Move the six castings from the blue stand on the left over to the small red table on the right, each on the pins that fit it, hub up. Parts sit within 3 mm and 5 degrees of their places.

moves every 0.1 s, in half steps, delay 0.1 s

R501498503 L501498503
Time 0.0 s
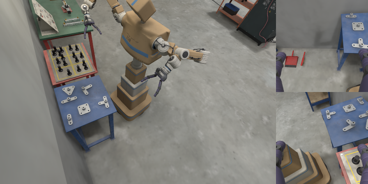C555 R416705537534555424406525476126t500426646i500574647e433628613 L536691389438562453445507583126t500575646i500426647e630658442

R501504503e501516519 L502504501
R502518501e504546543 L502518501e500514504
R502532501e505572555 L503532504e501526507
R503538504e505580550 L502538505e500534504
R503534504e503574540 L502534501e500532504
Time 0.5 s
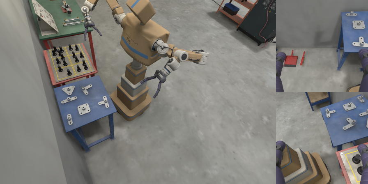C555 R416711537534554423406525476126t500426646i500574647e433641624 L536698390438563453445507583126t500575646i500426647e630663443

R502524501e503562533 L502522501e500522504
Re501538523 L502506501e499508502
Le500498500
hold
hold
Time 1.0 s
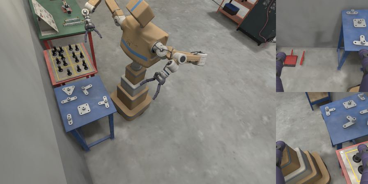C555 R416714537534555424406525476126t500426646i500574647e433650629 L536701389438562453445507583126t500575646i500426647e630666443

hold
B500500502
B498500510
B495500522
B492501534
B489501546
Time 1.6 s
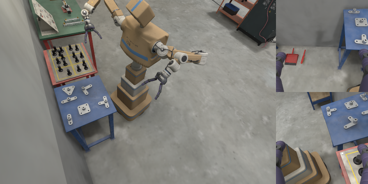C555 R417715533538555425408526472126t500426646i500574647e429650624 L544701391440563450441507580126t500575646i500426647e637666452

R503496502 B487500557
B486500564
B484501570
B483501573
B483500574
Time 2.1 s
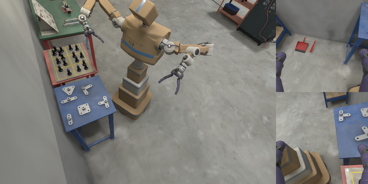C555 R427715512554555436417526451126t500426646i500574647e416650603 L583701404453562437424507564126t500575646i500426647e660666487

B483500574
B484501570
B486501564
B488500555
B490500544
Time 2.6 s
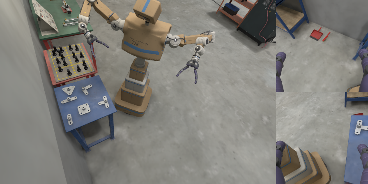C555 R442714493569555453432525431126t500426646i500574647e408650578 L621701429471562427410507542126t500575646i500426647e674666527

B492501533
B495501519
hold
hold
hold
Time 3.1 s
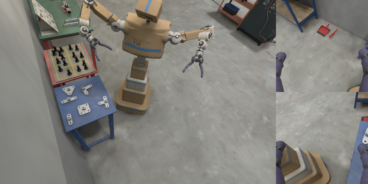C555 R448714488573555459438525425126t500426646i500574647e408650572 L632701440477562425406507534126t500575646i500426647e676666538

hold
hold
hold
hold
hold
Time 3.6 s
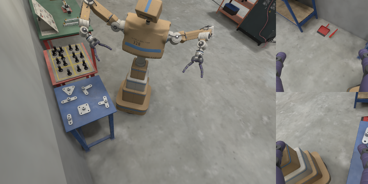C555 R448715488573555458438525426126t500426646i500574647e408650572 L632701439477563425406507534126t500575646i500426647e676666538

hold
R500498500501502497500
R499496494502508495500
R497496484503514492500
R495494476506518486500
R493492468508524480500
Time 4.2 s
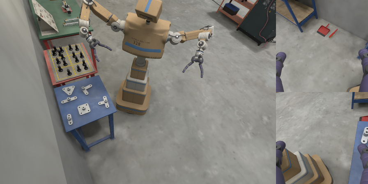C555 R447714484572551454434532432126t500426646i500574647e406653572 L632701439477563425406507534126t500575646i500426647e676666538

R493492461510532475500e479544503
R491488453511536468500e476554505
R487484446514540460500e475560499
R485484441517544452500e476566496
R482480435517548443500e477578493
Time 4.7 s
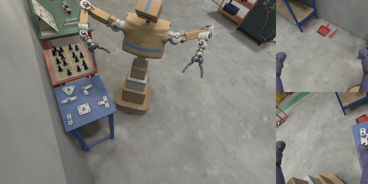C555 R445711470568536435432563463126t500426646i500574647e400668572 L632701439477563425406507534126t500575646i500426647e676666538

R479478433520548435500
R476476432522548425500
R472474429522548416500
R469476431522546407500
R467478432524544397500
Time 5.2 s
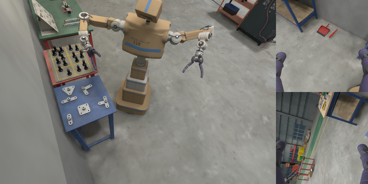C555 R437704449550509414487599503126t500426646i500574647e396692567 L632701439477563425406507534126t500575646i500426647e676666538

R465482432522540389500
R467488436520536384500
R468494438521534377500
R473502444519528373500e541596442
R479512448514526369500e553596439
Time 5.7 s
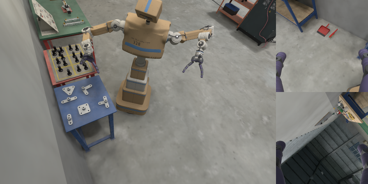C555 R428702431518492402586550512126t500426646i500574647e403719554 L632701439478563425406507534126t500575646i500426647e676666538

R489520450514524367500e562588435
R499526452513522365500e570578429
R511534455511520366500
R527540458511518366500
R535546463510520369500
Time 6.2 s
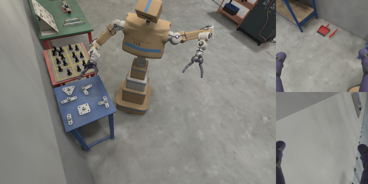C555 R428712417492502400572431493126t500426646i500574647e423739536 L632701439478563425406507534126t500575646i500426647e676666538

R535558472514526373500
R534578484520532375500e593532449
R532582498522536380500e585522459
R521568507519540393500e570512466
R507548514513546403500e553504472
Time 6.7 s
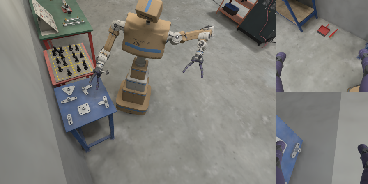C555 R437732413483537409463412472126t500426646i500574647e447748524 L632701439477563425406507534126t500575646i500426647e676666538

R498534519510550411500e538498477
R498528523508548421500e528496480
R502526523507546428500e523496482
R508524521507542437500e521494483
R510520520507536446500e518494487
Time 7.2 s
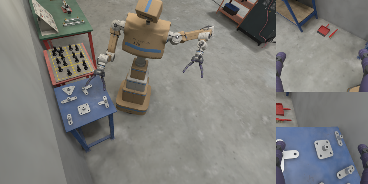C555 R438742419481559421406465496126t500426646i500574647e456748519 L632701439477563425406507534126t500575646i500426647e676666538

R511518519508532452500
R510514517506528462500
R509510514506522471500
R505506511506514480500
R503502507503508488500
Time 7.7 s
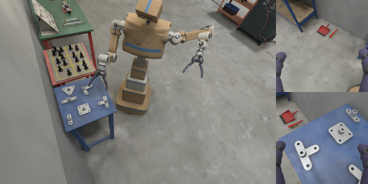C555 R441746423486569429402498518126t500426646i500574647e460747517 L632701439477563425406507534126t500575646i500426647e676666538

hold
hold
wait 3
R498496505
R498494505
R497496504
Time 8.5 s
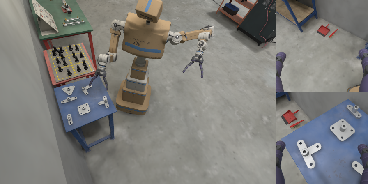C555 R442746423486570430402500519126t500426646i500574647e460747517 L632701439477563425406507534126t500575646i500426647e676666538

hold
hold
R521504492501502497500t500503500i500497500
R546512480503504492500t500512500i500488500
R569524473506510488500t500512500
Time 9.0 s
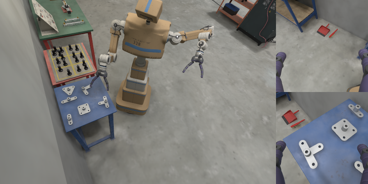C555 R446748421487571431402502521122t500430646i500569647e460746516 L632701439477563425406507534126t500575646i500426647e676666538

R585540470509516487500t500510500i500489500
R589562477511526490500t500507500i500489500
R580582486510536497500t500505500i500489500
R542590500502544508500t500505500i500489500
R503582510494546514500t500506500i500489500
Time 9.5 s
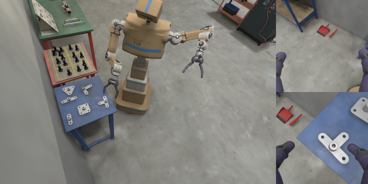C555 R467767416471576442412503548091t500443646i500551647e457739509 L632701439477563425406507534126t500575646i500426647e676666538

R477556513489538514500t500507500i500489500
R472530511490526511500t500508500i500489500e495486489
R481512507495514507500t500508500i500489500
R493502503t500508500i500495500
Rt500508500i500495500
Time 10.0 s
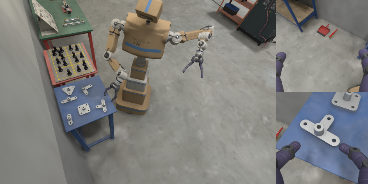C555 R462775417452568445425500566064t500455647i500536647e456736506 L632701439477563425406507534126t500575646i500426647e676666538

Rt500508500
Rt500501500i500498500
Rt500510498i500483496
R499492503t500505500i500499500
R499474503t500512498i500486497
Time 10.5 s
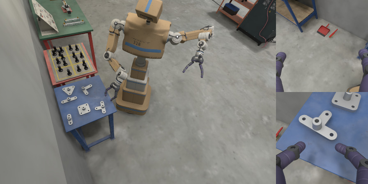C555 R462775417452569446425500566043t500466646i500526645e456736506 L632701439477563425406507534126t500575646i500426647e676666538

R499452503t500500501i500507501
R506434504497498499500
R513428505498494501500t500496501
R527450509500488500500t500498500
R538474510500486500500
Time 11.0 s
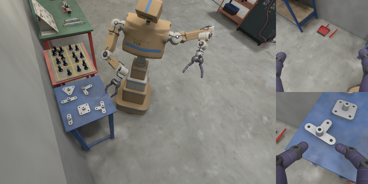C555 R465761418455568442421500562049t500467646i500532646e452732504 L632701439477563425406507534126t500575646i500426647e676666538

R526490508500490500500
R508496503
hold
hold
hold
B505502496
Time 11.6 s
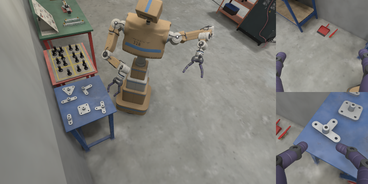C555 R469760419458568441419500558050t500466646i500533646e453732504 L632701439477563425406507534126t500575646i500426647e676666538

B513506488
B522510479
B531514472
B536517467
B539518464
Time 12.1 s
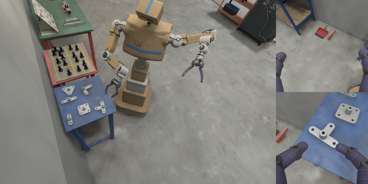C555 R462760412453568444423500564050t500466646i500533646e453732497 L627701421472562427409507541126t500575646i500426647e677666512

B541518463
B541517464
B537516467
B531514472
B523510479
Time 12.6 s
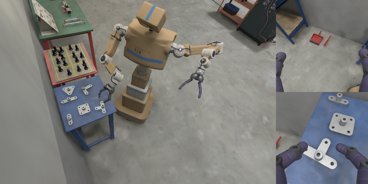C555 R448760400446569451432500574050t500466646i500533646e450732487 L612702387463563432415507553126t500575646i500426647e675665473

B514506486
B505503495
hold
hold
hold
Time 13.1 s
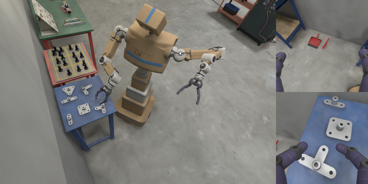C555 R445760399445568452435500576050t500466646i500533646e449732485 L608701380460562433417507556126t500575646i500426647e674665466

hold
hold
hold
R502514506
R507532505500498500500
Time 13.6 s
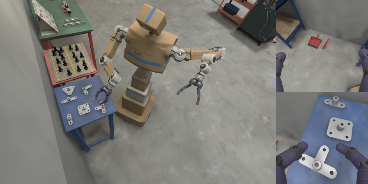C555 R445760398445568452435500576050t500466646i500533646e450733485 L608701380460563433417507555126t500575646i500426647e674666466

R512548505500496500500
R518558509500496500500
R523556512500494500500
R530544514497492500500
R531524516497492500500
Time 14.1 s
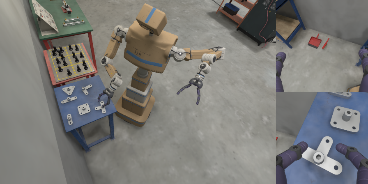C555 R450775400447568450432500573050t500466646i500533646e453738489 L609701380460563433417507555126t500575646i500426647e674666466

R530506514500492500500
R518498509
hold
hold
hold
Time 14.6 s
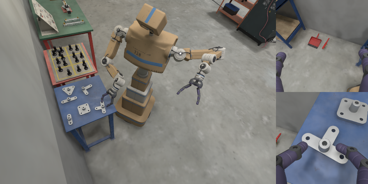C555 R455777402449568448429500570050t500466646i500533646e453739489 L609701380460563433417507555126t500575646i500426647e674666466

R492508499t500505500i500495500
R485522497
R485530497t500505500
R487530497t500506500i500495500
R490528498t500505500i500496500
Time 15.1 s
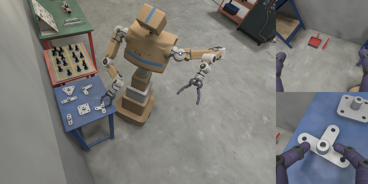C555 R452783400449568448429500570039t500472646i500528646e455741491 L608701380460563433417507555126t500575646i500426647e674666466

R493520498t500505500i500496500
R496510501t500506500i500496500
Rt500505500i500496500
Rt500506500i500496500
Rt500505500i500496500
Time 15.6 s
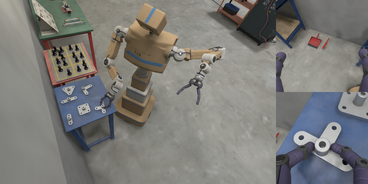C555 R451786400449568448429500570024t500480646i500522646e457742492 L609701380460563433417507555126t500575646i500426647e674666466

Rt500501500i500496501
Rt500501499i500500501
Rt500512495i500485494
Rt500523490i500470485
Rt500529485i500461477
hold
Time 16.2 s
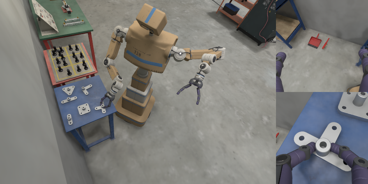C555 R451786400449568448429500570018t500484646i500519646e457742492 L608701380460563433417507555126t500575646i500426647e674666466

Ri500461477
hold
Ri500460477
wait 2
R500494500
hold
R500496503
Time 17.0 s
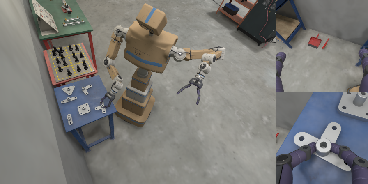C555 R451786399449568448429500570017t500485645i500519646e457742491 L608701380460563433417507555126t500575646i500426647e674666466

hold
hold
R500474503
R500450503
R495426504
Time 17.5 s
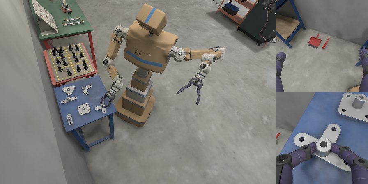C555 R452781400449568448429500570017t500485645i500519646e455741491 L608701380460563433417507555126t500575646i500426647e674666466

R489404506
R475390513
R454388522500498500500
R425418535498498501500
R400448546498498501500
